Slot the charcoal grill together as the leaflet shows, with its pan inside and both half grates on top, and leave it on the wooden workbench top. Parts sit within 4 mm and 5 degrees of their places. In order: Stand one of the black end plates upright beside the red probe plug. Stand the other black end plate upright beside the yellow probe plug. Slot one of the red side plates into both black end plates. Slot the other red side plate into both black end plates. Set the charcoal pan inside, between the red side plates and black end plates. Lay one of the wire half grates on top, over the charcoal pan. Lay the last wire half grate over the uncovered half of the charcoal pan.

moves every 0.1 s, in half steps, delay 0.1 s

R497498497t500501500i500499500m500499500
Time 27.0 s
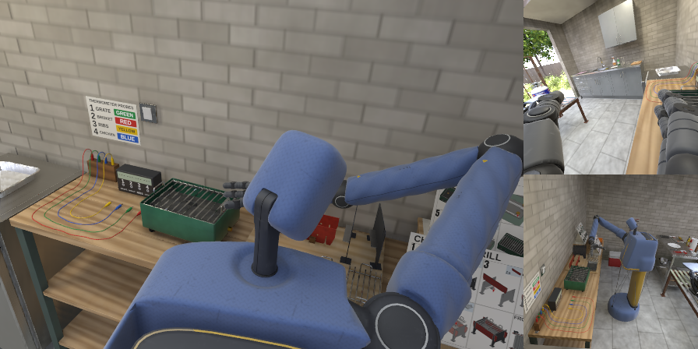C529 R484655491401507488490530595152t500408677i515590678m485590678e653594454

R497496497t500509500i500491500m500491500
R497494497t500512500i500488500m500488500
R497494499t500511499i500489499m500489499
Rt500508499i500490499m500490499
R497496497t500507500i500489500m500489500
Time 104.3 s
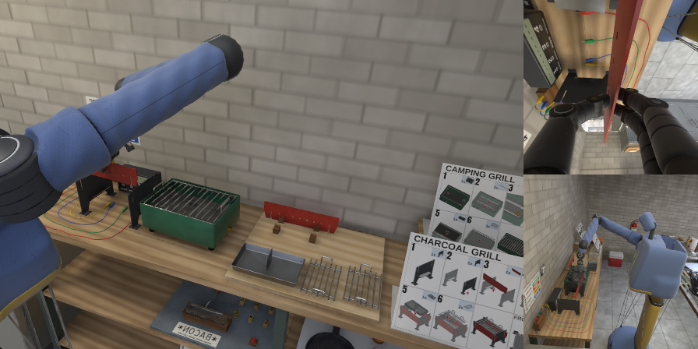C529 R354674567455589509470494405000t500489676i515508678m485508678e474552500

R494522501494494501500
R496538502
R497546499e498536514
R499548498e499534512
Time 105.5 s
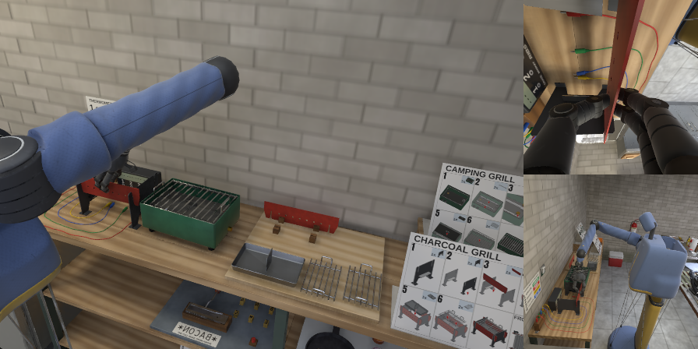C529 R353697567454589504473490404000t500489676i515508678m485508678e471567507

R500522500e500522504
R500520500e498522505
R498514501e499514503
R498506501e498506501
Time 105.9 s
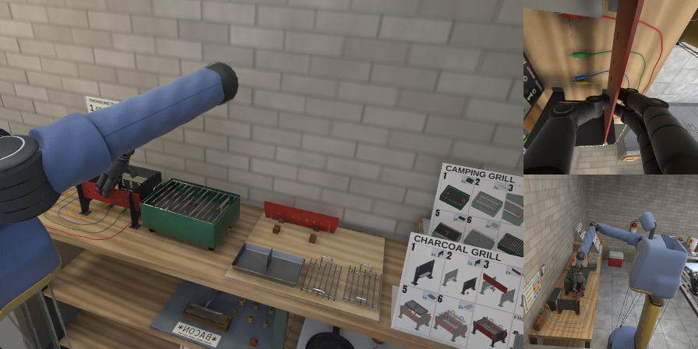C529 R354703567454589504473490404000t500489676i515508678m485508678e470572508

Re500504500
hold
hold
hold
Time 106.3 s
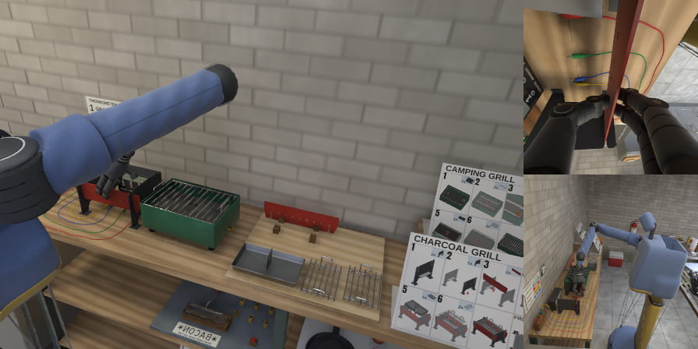C529 R353704567454589504473490404000t500489676i515509678m485508678e470572509

R498500501t500516493i500486494m500487494
R498498501t500505498i500495498m500495498
Rt500499500i500501500m500501500
Rt500498500i500502500m500502500
R497496499t500497500i500503500m500503500
R497490499t500496500i500503500m500503500
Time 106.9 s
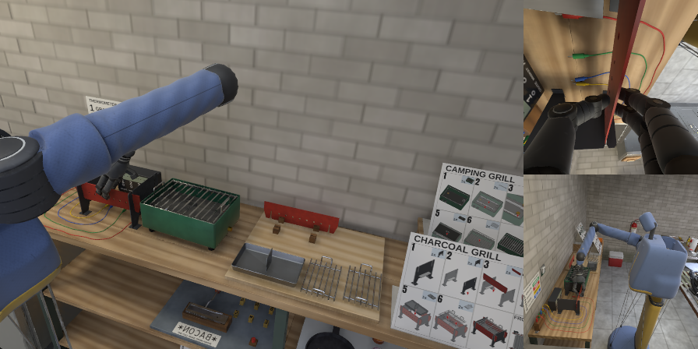C529 R354704567454589504473491404002t500487676i515512679m485511679e470572508

R497478499t500490500i500510499m500511499
R498466496t500493500i500509499m500509499
R503452497500502500500i500506500e510468487
R513442494500508500500t500498500
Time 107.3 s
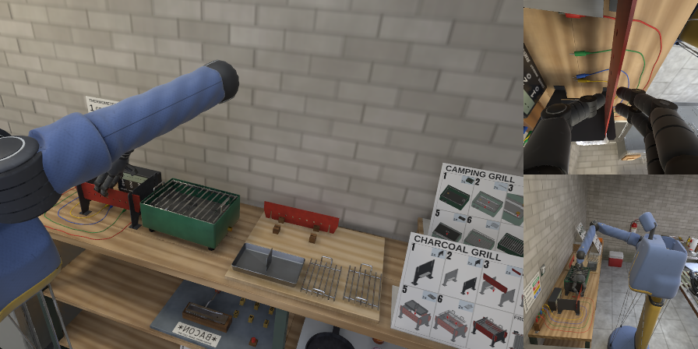C529 R354699567454589504473491404018t500479676i515520678m485520678e471570508

R536436493500518500500
R563436490500526500500
R590440486500536500500e575468423
R605444486500542500500e578472413
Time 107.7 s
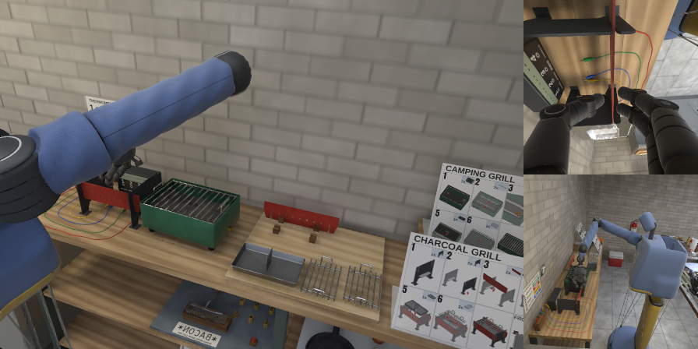C529 R365686566456589512458491410021t500478676i515521678m485521678e480562498

R606452488500546500500e576480410
R603464490500546500500e566490416
R600472493499546498500e559492421
R598480494499546498500e549494428
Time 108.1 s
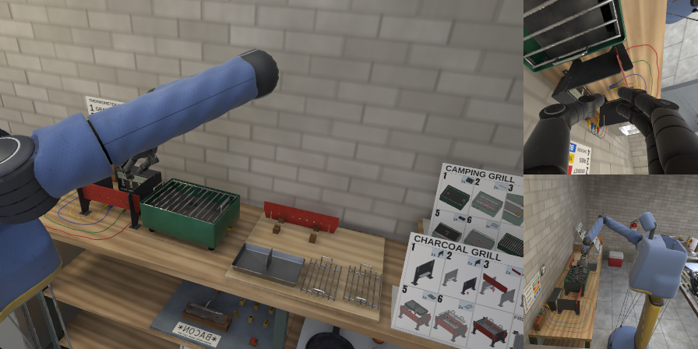C529 R389676563462588527429491430021t500477676i515521678m485521678e496556479

R594486495499548498500e544496432
R592490496499548498500e539502439
R591494499499546498500e533502446
R589498498499546498500e527502453
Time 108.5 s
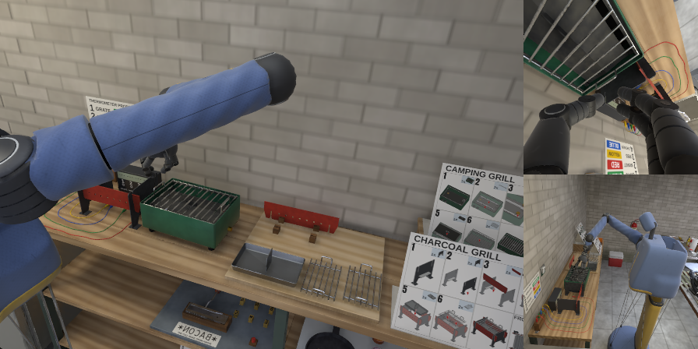C529 R411674563474589538409491460021t500477676i515521678m485521678e506555464

R585500500501548497500e521504462
R584502502501548497500e517504469
R584504502501548497500e515504474
R584504502499548498500e508500483
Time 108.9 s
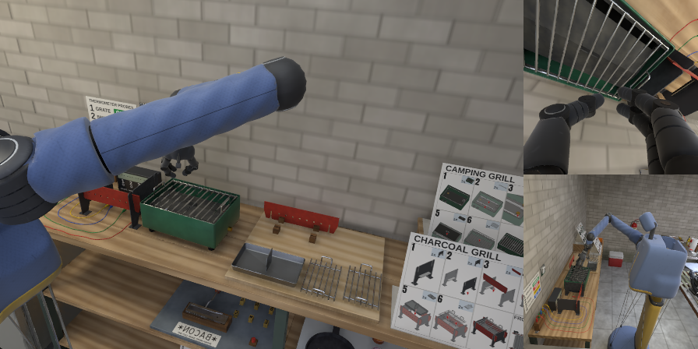C529 R432675563489589545401491494021t500477676i515521678m485521678e511555455

R582506503499548498500
R580506504501546497500
R581508501498546496500
R582510503498548496500e497500508
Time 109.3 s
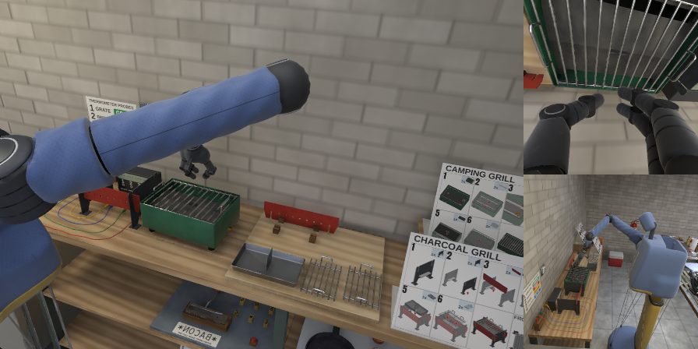C529 R451676564506589546405491529021t500477676i515521678m485521678e513556451

R580510504498548496500e495502513
R580510504499548498500e495504513
R583510505501548497500e494506516
R583510505500548496500e492508521
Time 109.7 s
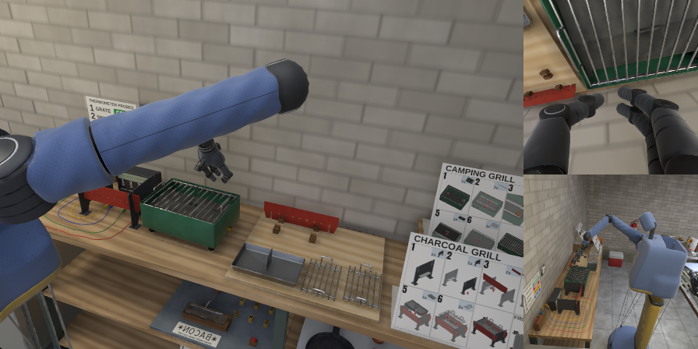C529 R470679564521589540422491561021t500477676i515521678m485521678e512556453

R585510504498548496500e494510520
R587510503499548498500e493512523
R589508502499548498500e493514523
R592508501498548496500e492518526
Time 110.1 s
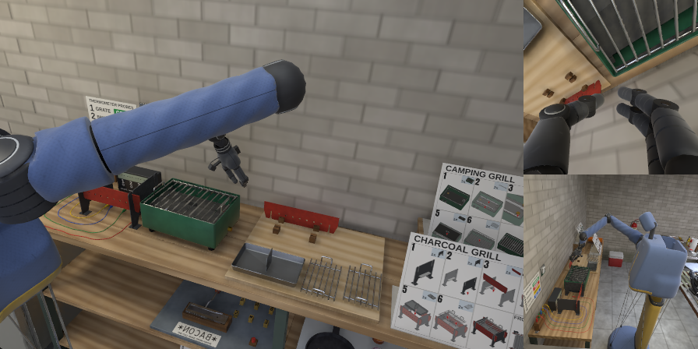C529 R491682565535589529449492585021t500477676i515521678m485521678e511557456

R594508500498548496500e492520526
R598506500499546498500e492520526
R604506498499546498500e492520526
R608504498499548498500e491526528
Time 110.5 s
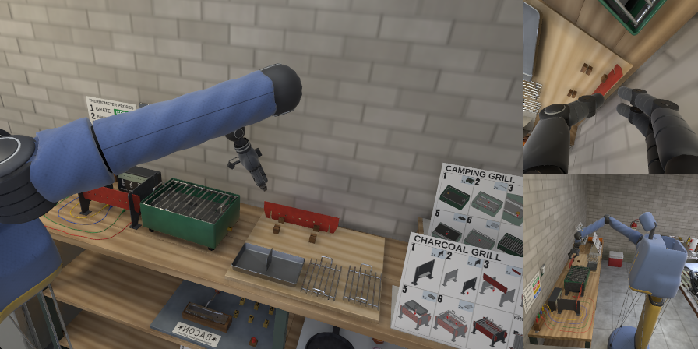C529 R513685564543589514482493598021t500477676i515521678m485521678e509560460

R613504498499548498500e488528532
R615502497499544498500e487530534
R604502498499538498500e487532534
R586500497499530498500e486528532
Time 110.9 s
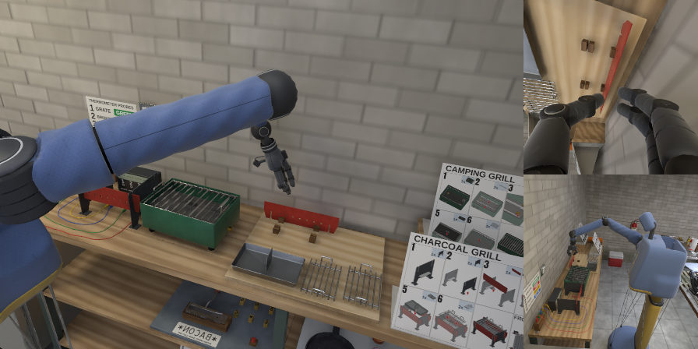C529 R539686563545589498516494598021t500477676i515521678m485521678e507565466

R558498498501518497500
R531498497501510497500
R513496499
R504496500499502498500
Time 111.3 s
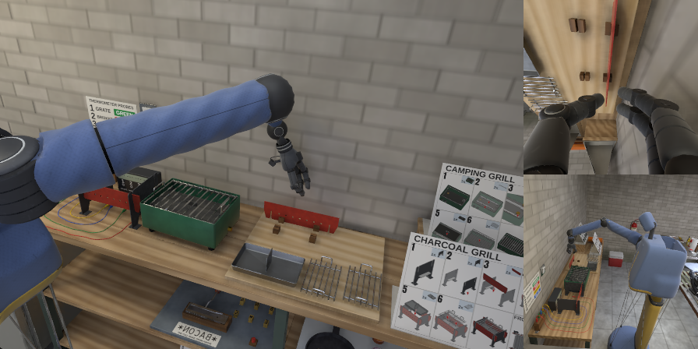C529 R551687563545589492529494595021t500477676i515521678m485521678e506568469

hold
hold
hold
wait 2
R497498497
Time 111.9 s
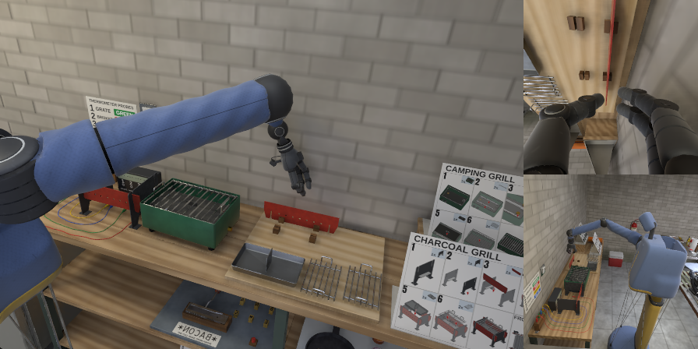C529 R552687563545589491530494595021t500477676i515521678m485521678e505569470

hold
hold
hold
R497512499
R497532499
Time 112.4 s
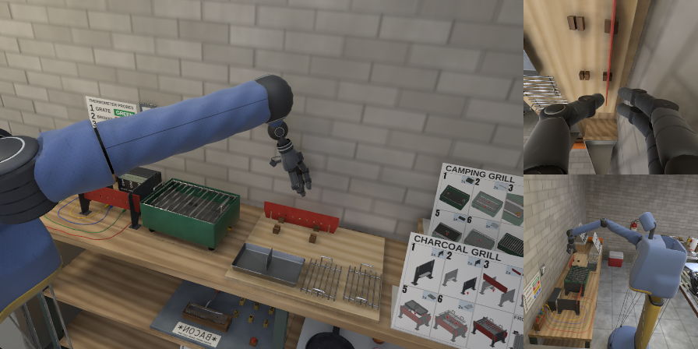C529 R552687563545589491530494595021t500477676i515521678m485521678e505569470

R498556496
R498570496
R498578495e495552518
R497576497t500503500i500495499m500497500e491548519
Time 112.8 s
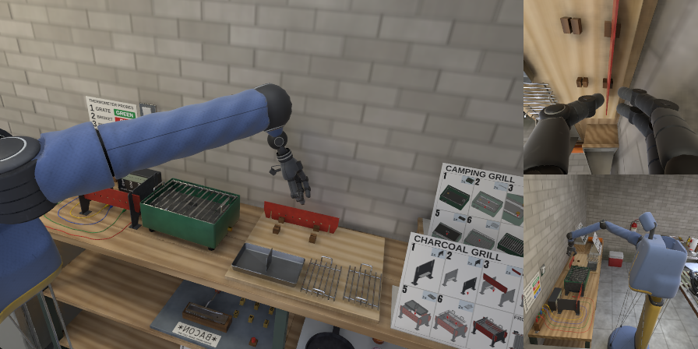C529 R552699562545589491530495595021t500477676i515521678m485521678e505576472

R497562497t500504500m500496500
R497544497i500495500
R497532497t500504500i500496500m500496500
R497522499t500504500i500496500m500496500
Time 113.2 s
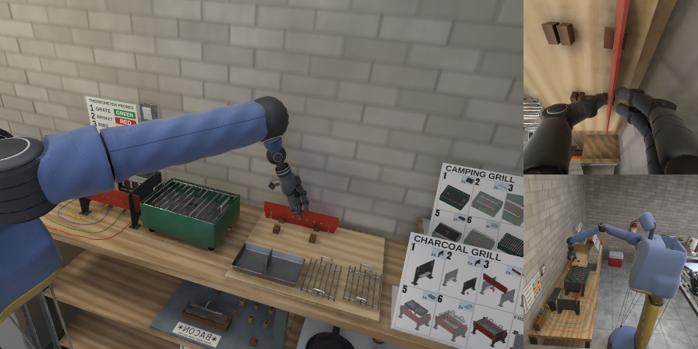C529 R552714562545589491530495595014t500481676i515516678m485518678e504584475

R496512500t500504500i500495500m500496500
Rt500504500i500495500m500496500
Rt500504500i500495500m500496500
Rt500504500i500495500m500496500
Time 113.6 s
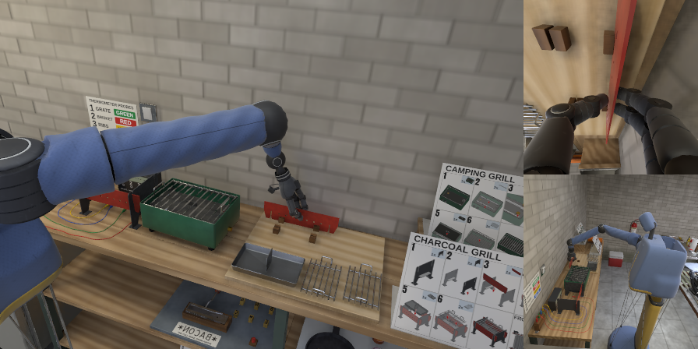C529 R552717562545589491530494595005t500485676i515512678m485514678e504587475

Rt500499500i500499500m500495500
Rm500495500
Rt500505498i500495498m500498499
Rt500514494i500488495m500492496
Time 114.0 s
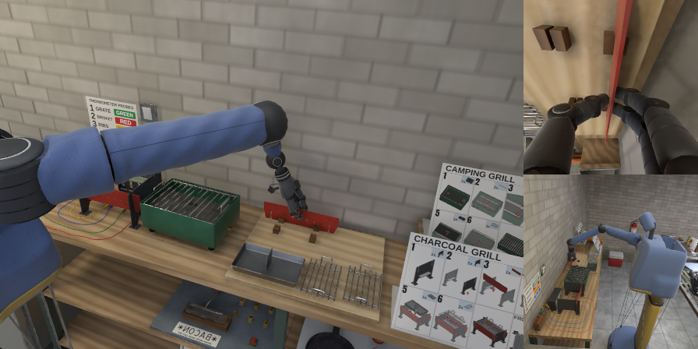C529 R552717562545589491530494595001t500486676i515510679m485509678e504587475

R497494497t500522490i500482492m500486492
R497478499t500522489i500481491m500484492
R496456500
R490428498500494500500
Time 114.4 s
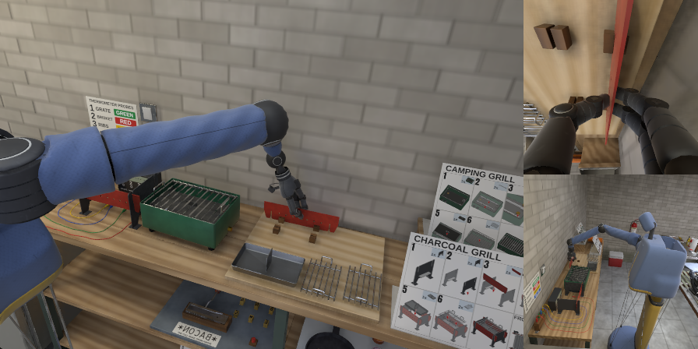C529 R552715562545589491530494595000t500489676i515509678m485509677e504586475

R482408493500488500500e511444475
R468394488500478500500
R455394487500470500500
R445400485500466500500
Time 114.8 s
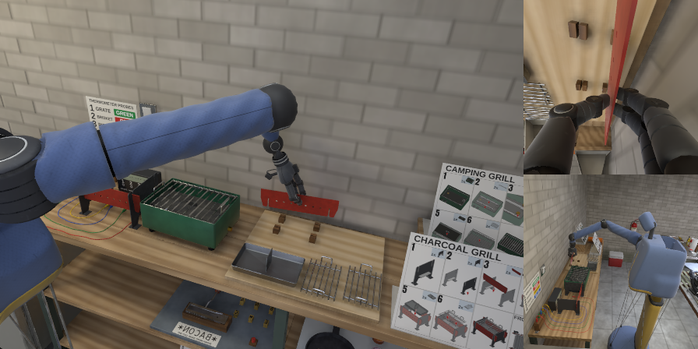C529 R547696561546589498517494598000t500489676i515508678m485509677e508573467

R434406485498464501500e516442447
R424416486498460501500e512444449
R414424488498458501500e512454449
R407436487498456501500e513468450
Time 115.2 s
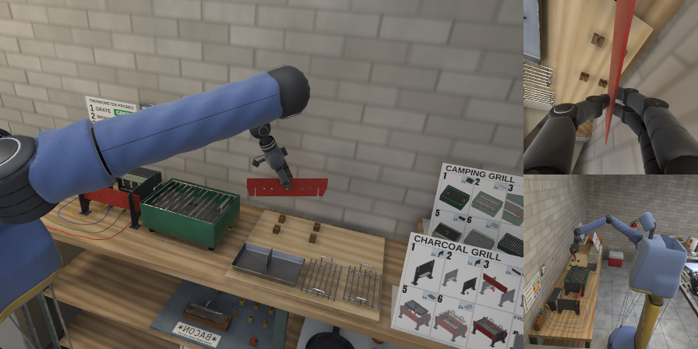C529 R533678558545588511488494599000t500489676i515508678m485509677e512559453

R400444487500454500500e511476456
R397456489500452500500e510480458
R393466490498452501500e510486463
R396476492498452501500e509494470
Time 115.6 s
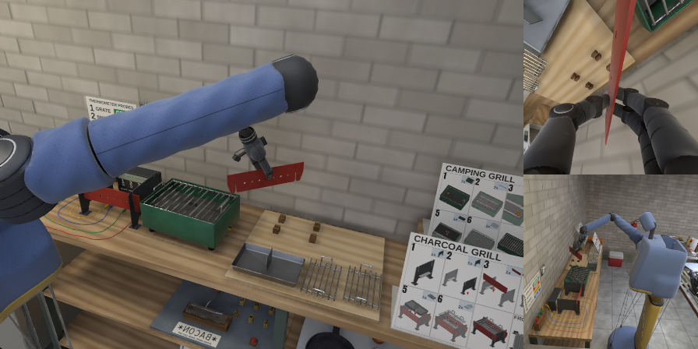C529 R511668556539588526454494589000t500489676i515508678m485509677e515551442

R395482494498450501500e509498472
R397486495499450503500e508502474
R398490497499450503500e508506479
R398494501499450503500e506510489
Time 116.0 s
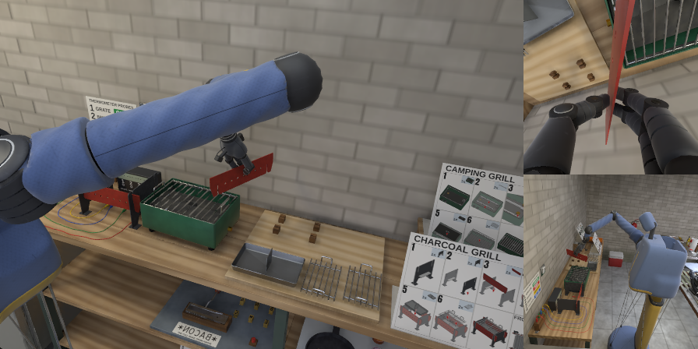C529 R489665555528588538425495566000t500489676i515508678m485509677e516549437

R398494508501450502500e505510496
R403498519501450502500e500512509
R406500529500450500500e497514519
R406500535499450503500e494514527
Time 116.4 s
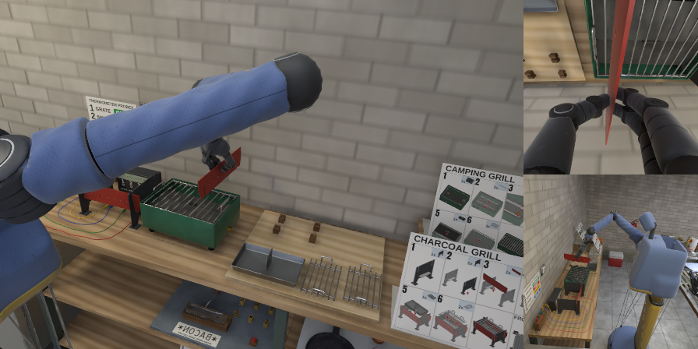C529 R468665558512589545406495535000t500489676i515508678m485509677e516549437

R407498537499450503500e493512529
R406498535501450502500e491512535
R405498533501450502500e488512538
R406496535501450502500e484510544
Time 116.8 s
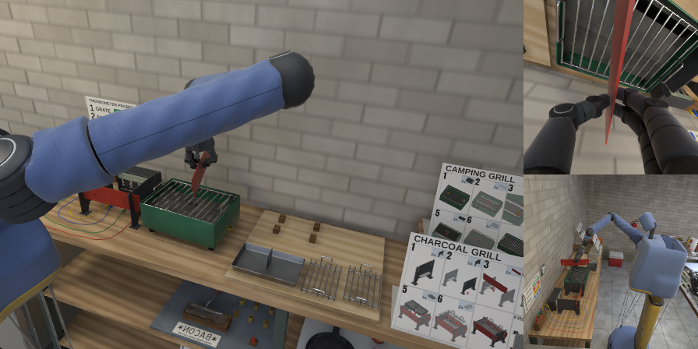C529 R448666566495589545400495498000t500489676i515508678m485509677e513550445

R404496536501450502500e480506548
R401496537501450502500e475508557
R401498537501450502500e469510564
R399498538501450502500e463508569
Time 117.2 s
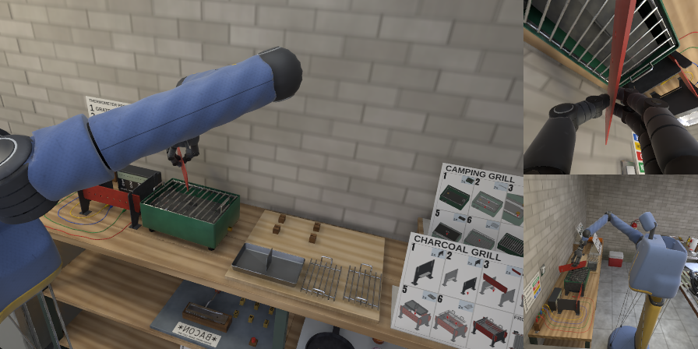C529 R427667574479589540408495462000t500489676i515508678m485509677e508550457

R398498541501452502500e454506575
R397500543501452502500e450508579
R398502545500454500500e441508585
R398504547500456500500e435508586
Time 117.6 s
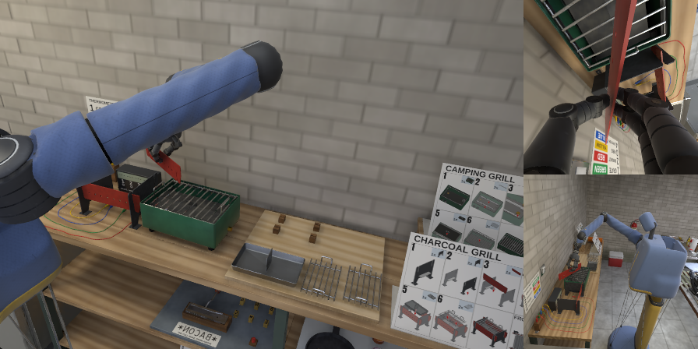C529 R405668583465589529428495431000t500489676i515508678m485509677e498550474

R400506546501458502500e430508584
R403508547501462502500e425514583
R404510549500464500500e418512582
R411512546502468499500e418514576
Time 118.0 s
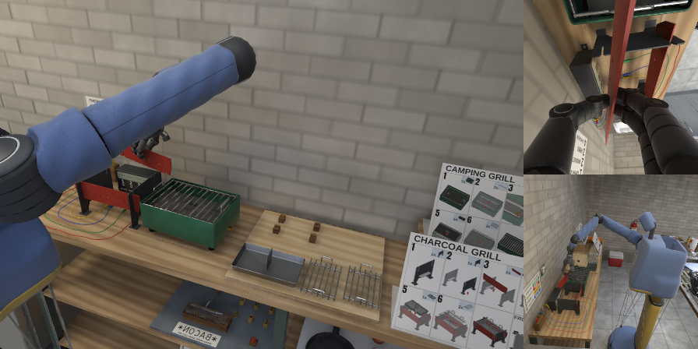C529 R383670594457589517453494412000t500489676i515508678m485509677e482551493

R422512541502474499500e427514563
R444508527501484502500e448516545
R465502515501490502500
R484498507
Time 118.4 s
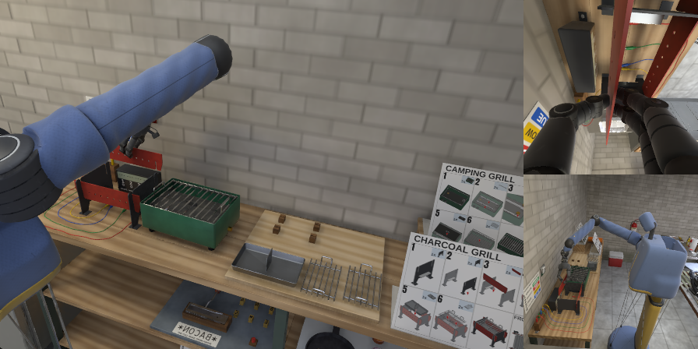C529 R369674601455589509469493405000t500489676i515508678m485509677e466553507

R492496501502498499500i500481490m500485493
R495494498502500499500
R496494500
hold
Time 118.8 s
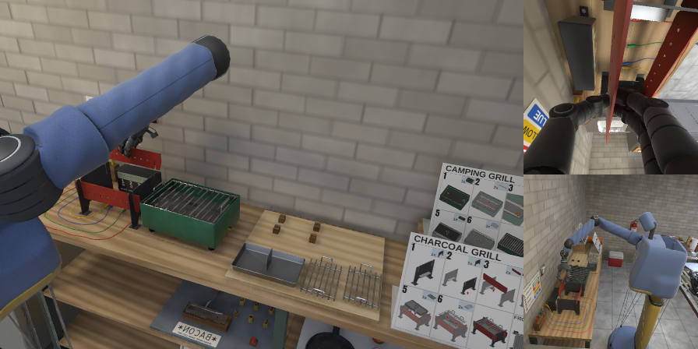C529 R367674602455589509470494405000t500489676i515508678m485509677e464554508

hold
hold
hold
hold
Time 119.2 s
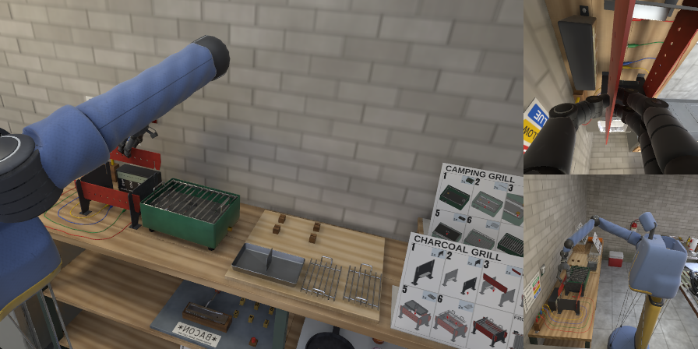C529 R367674602455589509470495405000t500489676i515508678m485509677e464554508

R499496498
hold
hold
hold
R491508500496500500500
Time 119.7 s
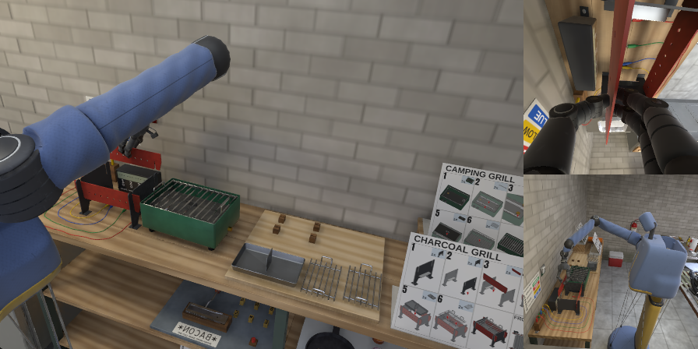C529 R367674602455589509470495405000t500489676i515508678m485509677e464554508

R486524502494500501500
R487538501
R496542500
R499544498
